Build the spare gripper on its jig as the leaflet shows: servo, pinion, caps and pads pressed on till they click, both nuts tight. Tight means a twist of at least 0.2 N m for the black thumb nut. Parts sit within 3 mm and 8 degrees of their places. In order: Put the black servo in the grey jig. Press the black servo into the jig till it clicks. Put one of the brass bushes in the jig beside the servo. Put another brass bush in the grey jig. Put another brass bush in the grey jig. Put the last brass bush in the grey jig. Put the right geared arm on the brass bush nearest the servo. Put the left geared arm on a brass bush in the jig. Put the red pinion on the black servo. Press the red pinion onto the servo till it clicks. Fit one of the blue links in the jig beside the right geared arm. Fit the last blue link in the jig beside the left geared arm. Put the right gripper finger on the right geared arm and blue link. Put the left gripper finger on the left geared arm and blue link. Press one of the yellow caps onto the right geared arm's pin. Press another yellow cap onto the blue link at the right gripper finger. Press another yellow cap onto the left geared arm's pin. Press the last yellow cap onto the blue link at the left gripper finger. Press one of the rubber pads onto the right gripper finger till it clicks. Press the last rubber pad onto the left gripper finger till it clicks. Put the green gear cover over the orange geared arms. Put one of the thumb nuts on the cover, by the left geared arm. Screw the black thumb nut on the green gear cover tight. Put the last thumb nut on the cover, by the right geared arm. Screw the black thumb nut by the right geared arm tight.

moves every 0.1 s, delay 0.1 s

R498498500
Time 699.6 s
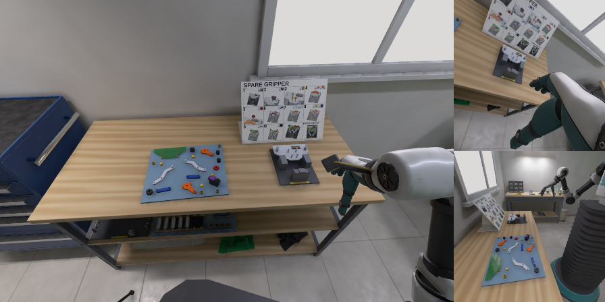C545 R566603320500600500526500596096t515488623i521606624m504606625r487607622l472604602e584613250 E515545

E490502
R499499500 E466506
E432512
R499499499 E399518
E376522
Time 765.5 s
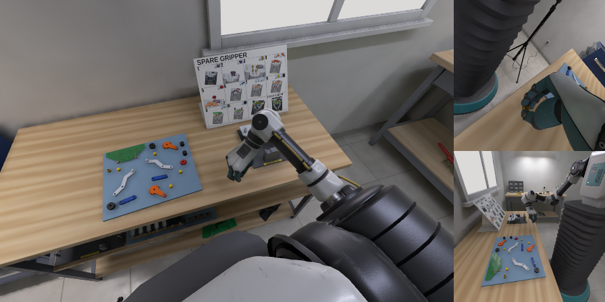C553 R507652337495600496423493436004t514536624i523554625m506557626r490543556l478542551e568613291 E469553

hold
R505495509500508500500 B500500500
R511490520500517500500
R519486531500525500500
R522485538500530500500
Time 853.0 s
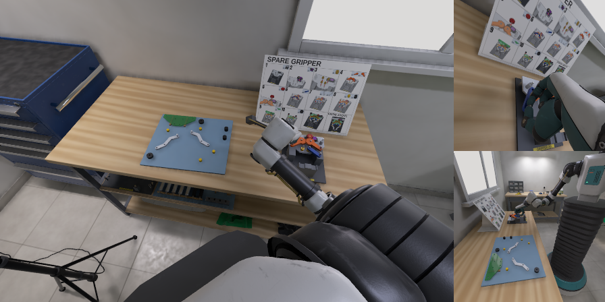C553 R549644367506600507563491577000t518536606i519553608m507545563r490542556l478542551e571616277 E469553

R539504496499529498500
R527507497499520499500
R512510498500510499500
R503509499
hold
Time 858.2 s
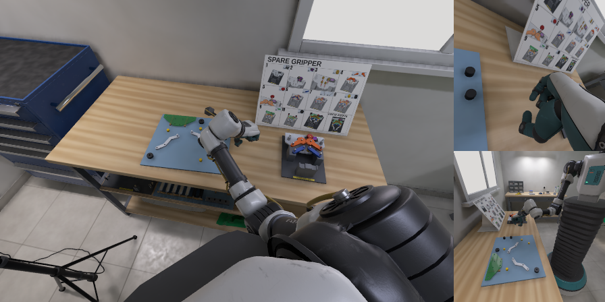C553 R512652378506600503571493570011t517528607i517565608m507543574r490541566l479540559e519624286 E469553

R445511512500492502500
R446511511500492502500
R446512511500492501500
R451511510500493501500
R458509508501494501500
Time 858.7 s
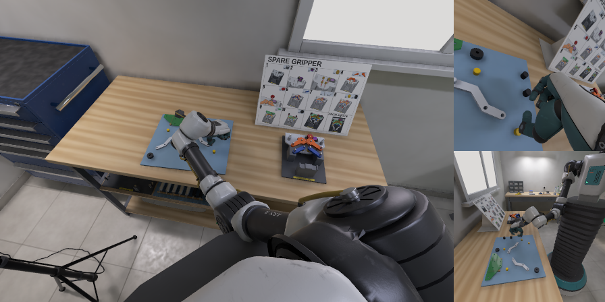C553 R481659385504600503560496580011t517528607i517565608m507543574r490541566l479540559e498615292 E469553

R472505505501496501500
R487502502
hold
hold
R500498498
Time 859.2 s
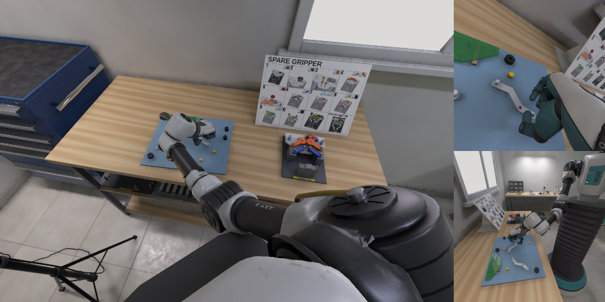C553 R472662388503600504556496583011t517528607i517565608m507543574r490541566l479540559e495612294 E469553

hold
hold
hold
R500498498
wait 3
R500505499
R500511499
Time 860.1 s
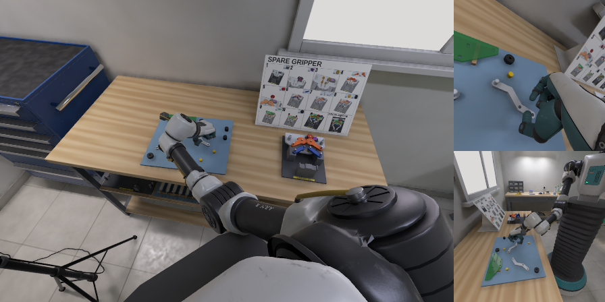C553 R472662387502600504556496583011t517528607i517565608m507543574r490541566l479540559e495612294 E469553

R501513499
R500509499
R500506499
R500504499t500505500i501495500
R500502499
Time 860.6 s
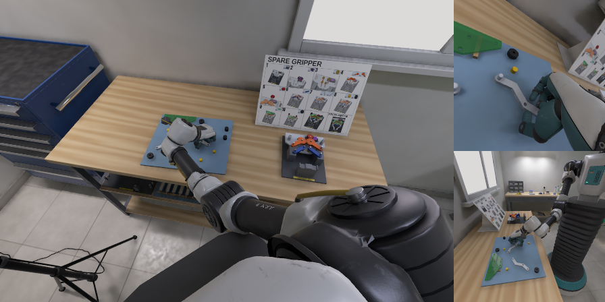C553 R472667387503600504556496583011t517528607i517565608m507543574r490541566l479540559e495612294 E469553

Ri501494500
R500499499t500502500i500494500
Ri500494500
Rt500499498i500498498m500500499r500500499
Rt501504497i501495496m500500497r500500497l500500498
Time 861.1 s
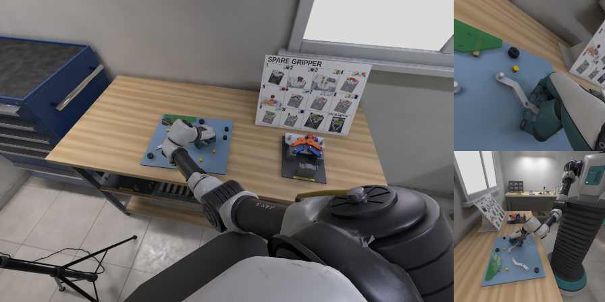C553 R472668387502600504556496583003t517532607i518558609m507543574r490541566l479540559e495612294 E469553

Rt502509495i502493494
R499497499t501509496m500500497r500500497l500500497
R499494499t501510495i502490495m500500497r500500497
R500491499t500509496m500500497r500500497l501501498
R500491498m500500497r500500497l501501498
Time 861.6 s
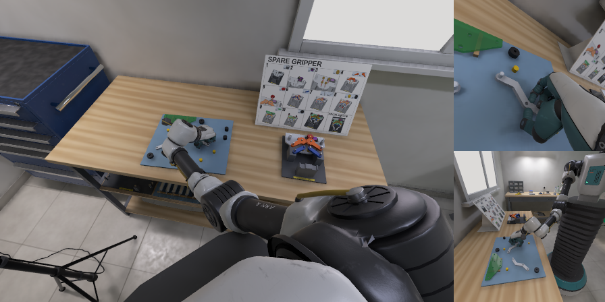C553 R472668387502600504556496583002t518533606i519558608m507543570r490541562l479540556e495612294 E469553

R500492498m500500497r500500497l500501498
R504488496
R510483493m500500497r500501497l500500498
R520482487
R527484484m500501498l500501498
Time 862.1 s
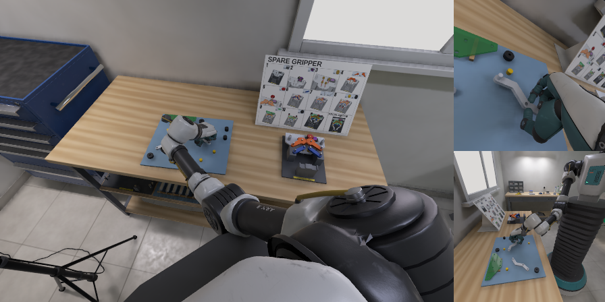C553 R474663386502600504556496583002t518533606i519558608m507543566r490541558l479541553e496613292 E469553

R528489483m500501498r499501499
R522492487
R512496492
hold
hold
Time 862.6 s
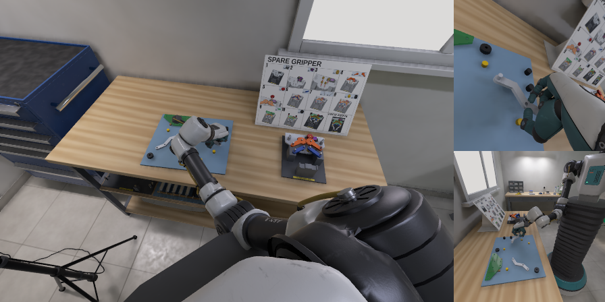C553 R485658380502600504556496583003t518533606i519558608m507544563r490542556l478542551e503620284 E469553

hold
hold
B500500499
B500500489
B500500472
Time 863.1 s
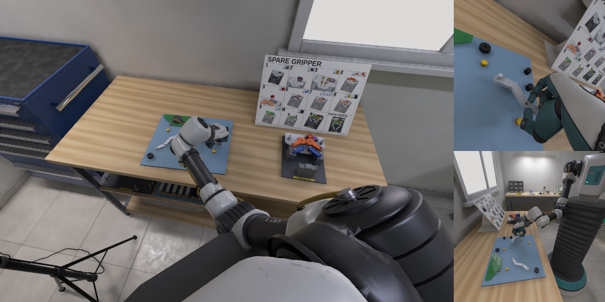C553 R485658380503600504556496583003t518533606i519558608m507544563r490542556l478542551e503620284 E469553

B500500454
B500500442
B500500438
B500500442
B500500454
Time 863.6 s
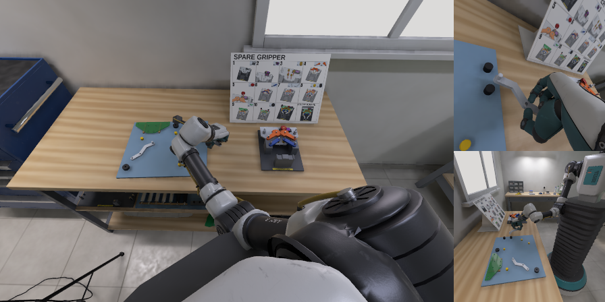C553 R485658380502600504556496583003t518533606i519558608m507544563r490542556l478542551e502620285 E469553

B500500473
hold
hold
hold
hold
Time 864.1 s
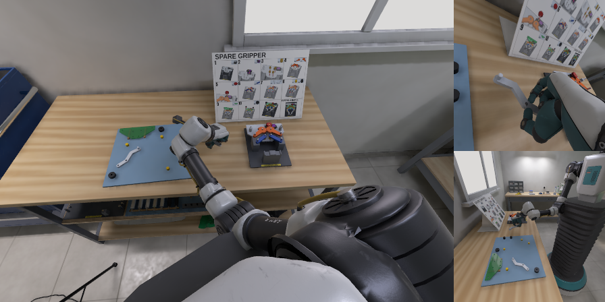C553 R485659380502600504556496583003t518533606i519558608m507544563r490542556l478542551e503620284 E469553

hold
R509493499500492500500
R520488500500483500500
R532484500500474500500
R538481501501469500500
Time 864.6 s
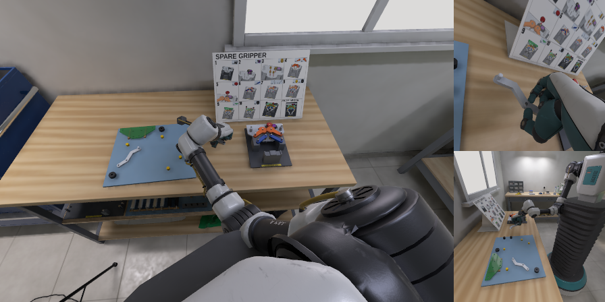C553 R490656380502600504543496590003t518533606i519558608m507544563r490542556l478542551e508622283 E469553

R541480501501466500500
R541480501501465500500
R540481501500465500500
R538482501500466500500
R537486501500467500500
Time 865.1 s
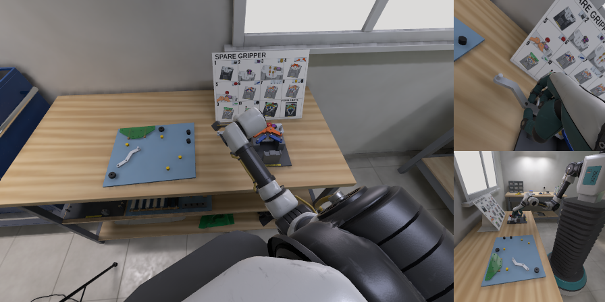C553 R512646381500600505479495598003t518533606i519558608m507544563r490542556l478542551e551622286 E469553

R536492500500468501500
R536497500499468501500
R536499501499469501500
R537501502499470501500
R536501503500471501500
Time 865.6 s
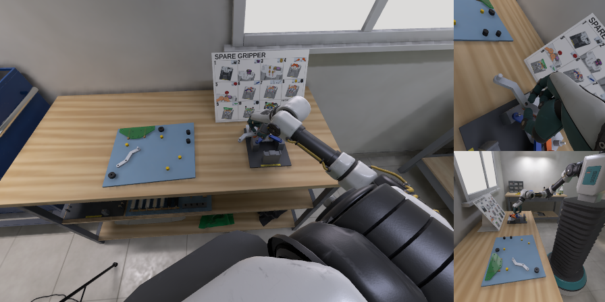C553 R529645381497600503430495571003t518533606i519558608m507544563r490542556l478542551e588594293 E469553

R535501503500472501500
R535501504500472501500
R535502503500472501500
R531505502500473501500
R526508501500476501500
